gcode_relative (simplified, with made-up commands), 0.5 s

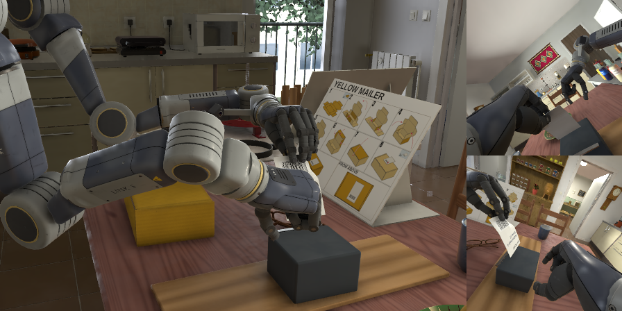R 531 -261 904, 20 37 -91, 96 10 25, 26, tips 15 18 124, 15 75 125, 6 43 74, -10 40 66, -21 39 60. L 572 -98 959, 17 -72 -67, -15 65 -74, 0, tips 15 -42 124, 21 -51 126, 3 -51 125, -11 -45 120, -27 -49 109. Base. Camera 358 -915 1219, 12 95 -30, 99 -12 1

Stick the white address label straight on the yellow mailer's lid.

T1 G91 G1 X0.5 Y0.5 Z-0.1 A0.0 B0.0 C0.0 S25.7
T2 G91 G1 X0.0 Y1.4 Z2.3
M100 (base) -1.9 -1.0 0.1
